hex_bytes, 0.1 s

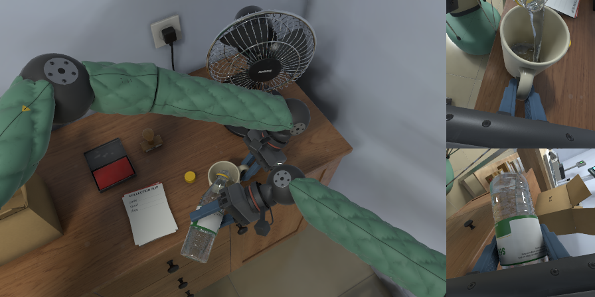R -65 803 288, -89 36 -26, -39 -92 5, 59. L 36 871 445, -51 81 -29, -49 0 87, 14. Camera 914, -2 86 51, 100 2 0

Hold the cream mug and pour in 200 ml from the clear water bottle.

80280C7FB7F38088127CA800800800800800800E5C
